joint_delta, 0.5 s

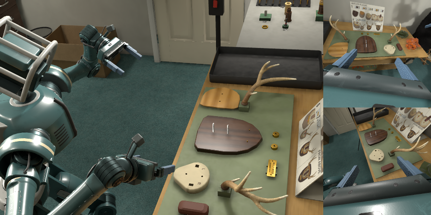R joints 64 86 -39 112 -59 64 -31, 443 -296 300, 50 64 -58, 82 -56 8, 110. L joints 45 60 7 138 -92 87 21, 385 223 345, 72 -51 -47, -59 -80 -4, 110. Torso joints 321. Base. Camera 485 -1130 1118, 0 80 -60, 99 -7 -10

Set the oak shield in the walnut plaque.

R518358561488245652809500 L486498509505497498497500 T504
